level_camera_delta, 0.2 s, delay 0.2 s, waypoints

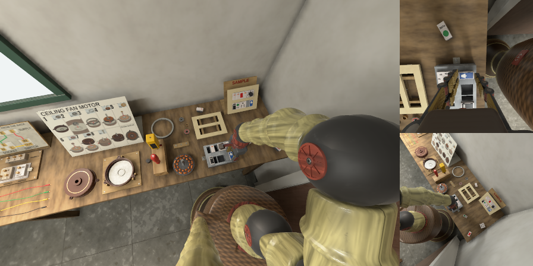R 178 832 259, 1 100 0, 23 0 -97, 44. Camera 912, 0 91 42, 100 0 0

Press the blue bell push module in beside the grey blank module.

R500500500500500500456
